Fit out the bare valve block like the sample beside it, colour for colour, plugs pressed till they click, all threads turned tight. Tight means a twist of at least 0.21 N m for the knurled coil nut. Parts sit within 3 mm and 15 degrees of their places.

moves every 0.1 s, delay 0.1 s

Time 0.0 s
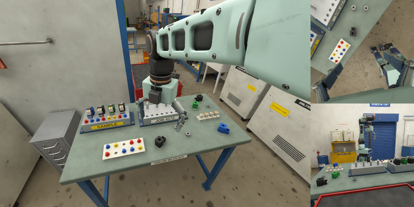C536 R503587337500600501591500458138e534505256 E525537

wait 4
Re504500502
hold
hold
hold
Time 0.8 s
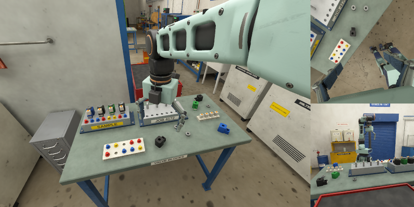C536 R503587337500600501590500457138e535505257 E525537

hold
hold
hold
B503499504
B511497513
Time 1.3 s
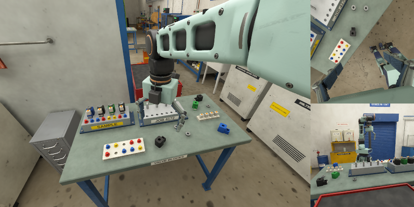C536 R503587337500600501591500458138e535505257 E525537

B522494525
B533492536
B543490547
B551489556
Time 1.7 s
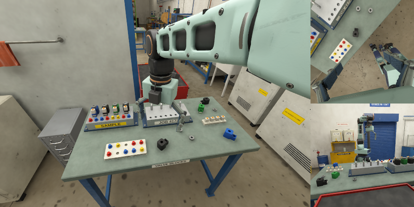C536 R503587337500600501591500458138e534505255 E525537

B557488564
B561487569
B563487570
B565487573
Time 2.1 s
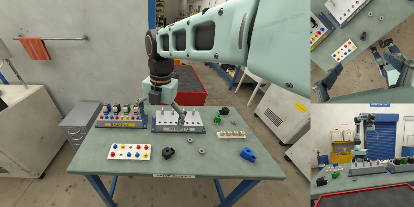C536 R503587337500600501591500458138e533505254 E525537

B565487574
B562488570
B558488564
B552489558
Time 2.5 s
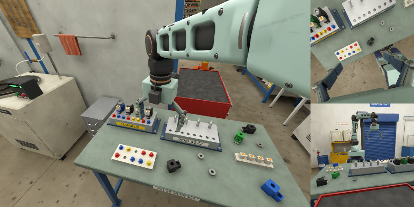C536 R503587337500600501591500458138e535505257 E525537

B545490551
B535492540
B526494530
B515496518
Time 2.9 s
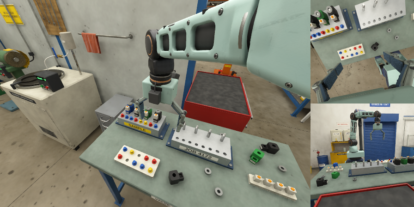C536 R503587337500600501591500458138e535505257 E525537

hold
hold
hold
hold
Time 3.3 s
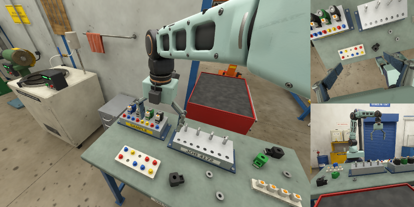C536 R503587337500600501591500458138e535505257 E525537

hold
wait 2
E493506
E478520
E466530
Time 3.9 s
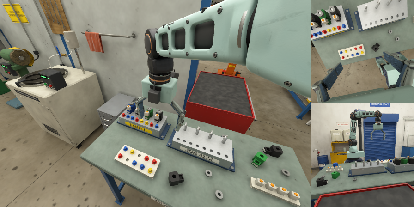C536 R502586337500600501591500459138e535505257 E524537

E468528
hold
hold
hold
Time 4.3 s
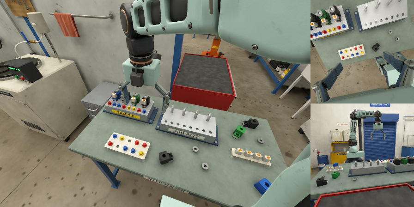C543 R489585338500600501595500470138e532503263 E517543

hold
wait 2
R499507500500500500460
R499516500500500500460
R498530500500500500460
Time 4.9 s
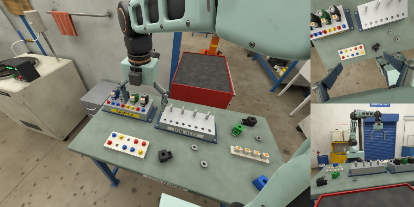C543 R488586338500600501596500471136e531503263 E517544

R496542500500500500460
R495549499500500500460
R495553499500500500460
R496554499500500500460
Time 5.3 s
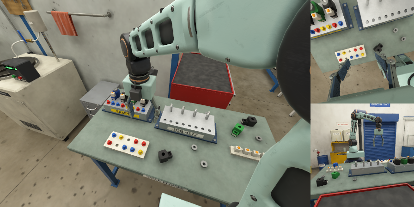C543 R487603338500600500596500471085e529504268 E517544

R496554500500500500460
R496552500500500500472
R497550499
R498542499
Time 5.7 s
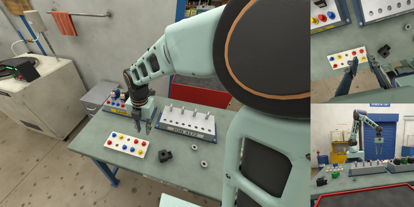C543 R485626338501600499596499471028e524507278 E517544

R499534500
R500523500
R500514500
R500506500
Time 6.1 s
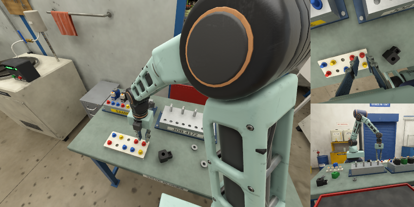C543 R484642338500600499596499471028e520511286 E517544

hold
hold
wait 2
R499504498
R498508497
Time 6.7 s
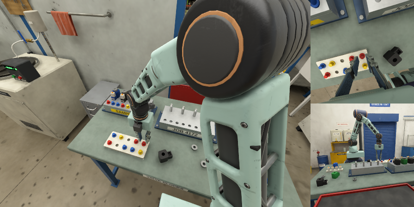C543 R484643338500600500596500471028e519512287 E517544

R498512498
R499513500
R500512500
R500509500
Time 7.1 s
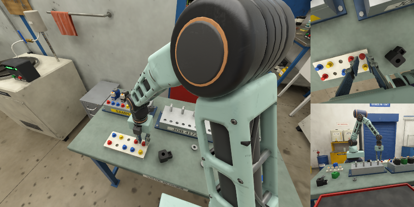C543 R484648337500600500596500471028e517513289 E517544

hold
hold
R500500500500500500479
hold
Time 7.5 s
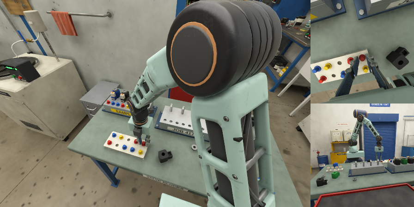C543 R484650337500600500596500471028e517514290 E517544

hold
hold
hold
hold
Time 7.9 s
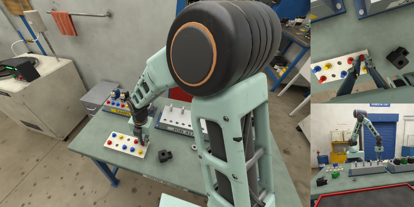C543 R484650337500600500596500471015e517514290 E517544

R500499500
R500493500
R501486501
R503473503
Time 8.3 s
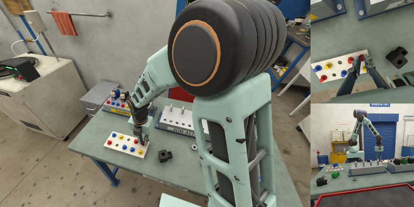C543 R484648337500600500596500471014e517514290 E517544

R506464506
R513465514500500500500
R521470522
R529476530
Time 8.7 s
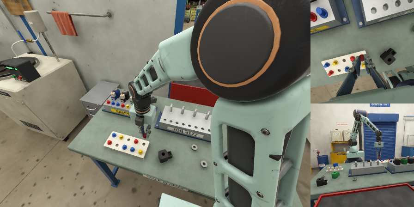C543 R488634341500600500596500471014e522510284 E517544

R533480534
R534482536
R533483534
R528485529
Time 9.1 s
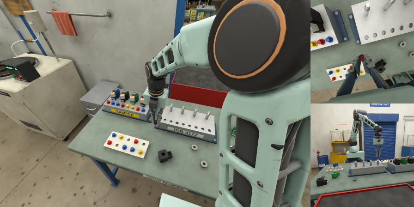C543 R502625356500600500596500471014e527510285 E517544

R523489524501500500500
R519498520
R516507516
R510517510
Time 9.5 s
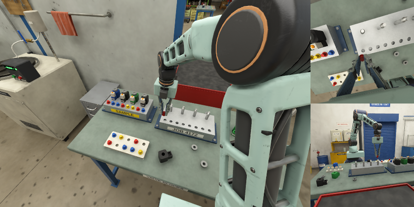C543 R512622366500600500596500471014e530511290 E517544

R504522505
R500519501
R500513500
R500506499
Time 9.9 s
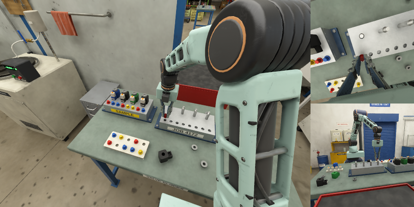C543 R514630368500600500596500471014e530514295 E517544

R500502500
hold
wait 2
R499503498
R498507496
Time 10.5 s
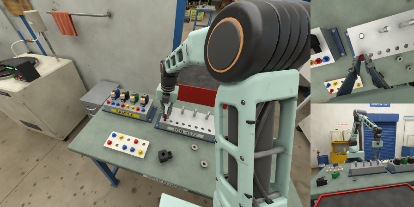C543 R514631368500600500596500471014e530515296 E517544

R498512497
R499514499
R500514500
R499514501
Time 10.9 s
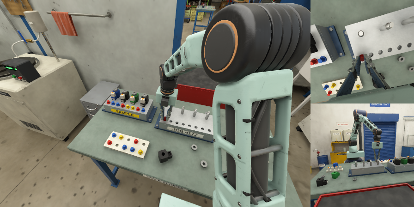C543 R513635367500600500596500471014e530515297 E517544

R499509501
R499504501
R499501501
R499498501
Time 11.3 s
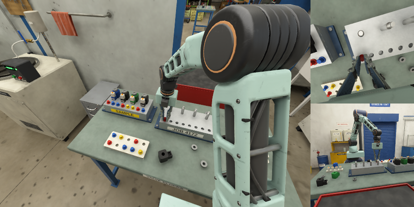C543 R513636367500600500596500471014e529516298 E517544

R499497501
hold
hold
R500500500500500500500
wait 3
R500500500500500500510
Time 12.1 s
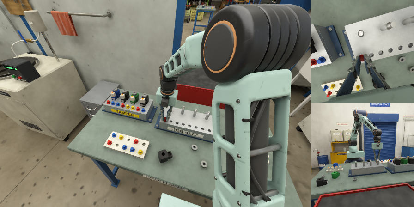C543 R513636367500600500596500471014e530516297 E517544

hold
hold
hold
R500497500
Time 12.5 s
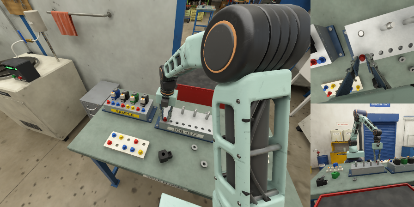C543 R513636367500600500596500471025e530516297 E517544

R500490500
R499483500
R498477499
R496477496500500500503
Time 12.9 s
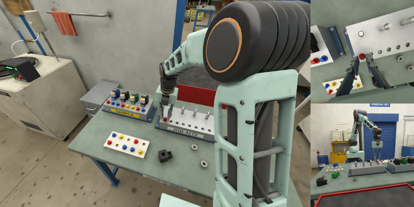C543 R513631367500600500596500471025e530514295 E517544

R490484492
R483493486
R475502479
R470507474
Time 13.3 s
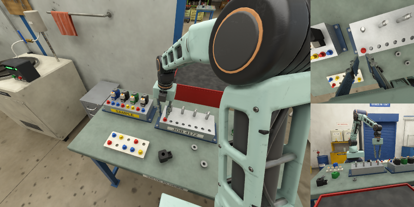C543 R510625364500600500596500471028e529512290 E517544

R465509470
R463509468
R461509466
R462509467
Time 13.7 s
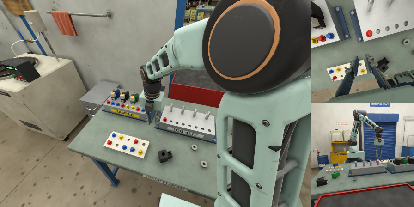C543 R494628350500600500596500471028e525510285 E517544

R462510467
R464510468
R469511472
R475514478
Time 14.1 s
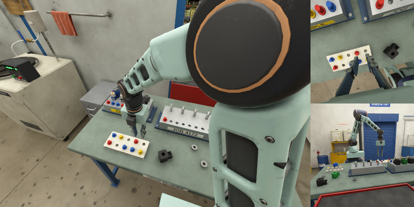C543 R478632336501600500596500471028e520509281 E517544

R483520486
R491521492
R497517497
R499510499
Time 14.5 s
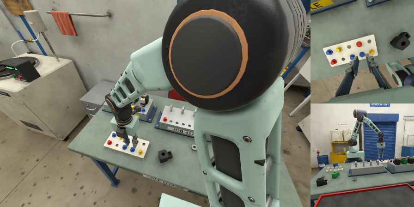C543 R470640329500600500596500471028e515511283 E517544

R500504500
hold
hold
hold
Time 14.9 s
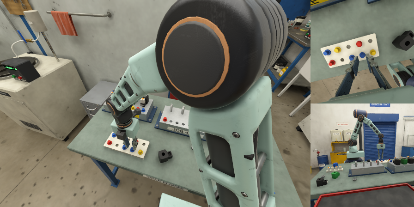C543 R469643329500600500596500471028e514512284 E517544

hold
R500505500
R500509500
R500513501
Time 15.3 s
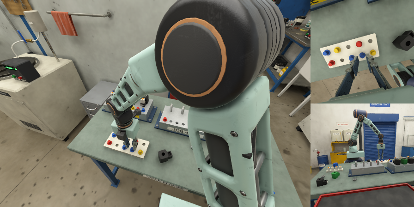C543 R469644329500600500596500471028e513513285 E517544

R500514500
R501512500
R500508500
R500504500
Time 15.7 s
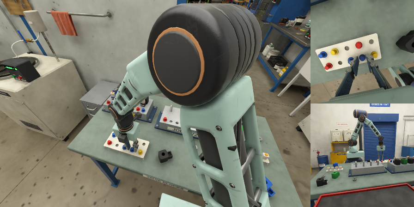C543 R469649329500600500596500471028e511515288 E517544

hold
hold
R500500500501500500479
hold
R500500500500500500500
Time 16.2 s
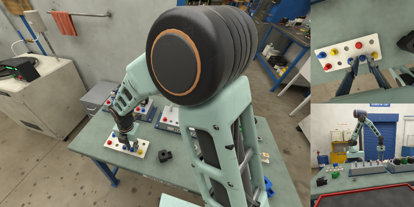C543 R469650329500600500596500471028e511515288 E517544

hold
hold
hold
R500497500
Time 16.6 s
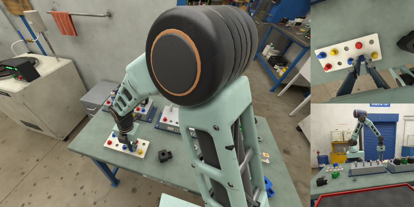C543 R469650329500600500596500470015e511515288 E517544

R500491500
R501481500
R503470501
R510466507
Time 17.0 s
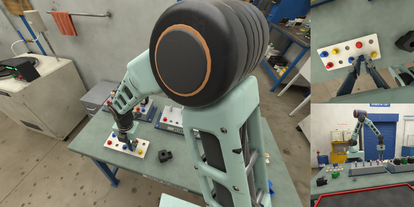C543 R470646329500600501596500471014e513513286 E517544

R519470513
R528478520
R534485524
R538489526
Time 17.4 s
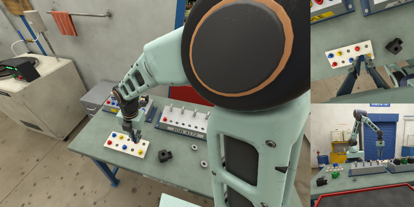C543 R477633334500600501596500471014e520509281 E517544

R540489528500500500500
R541489529
R541490528
R541490528
